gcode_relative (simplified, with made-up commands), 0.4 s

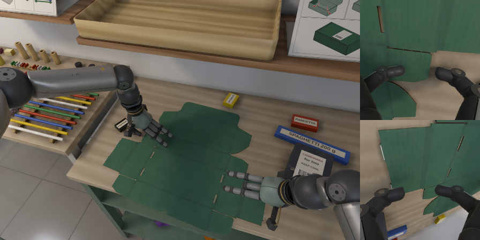R 506 -287 55, 26 40 -88, -10 91 39, 44, tips 0 -32 129, 23 102 129, 0 30 131, -23 102 129. L 627 155 10, 0 -11 -99, 4 99 -11, 44, tips 0 32 129, 23 -103 129, 0 -30 130, -23 -103 129. Base. Camera 142 -216 763, 61 27 -75, 35 -94 -6

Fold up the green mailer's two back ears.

T1 G91 G1 X46.8 Y26.6 Z-3.2 A-7.9 B5.0 C-2.5 S43.8
T2 G91 G1 X0.0 Y0.0 Z0.0 A0.0 B0.0 C0.0 S44.3
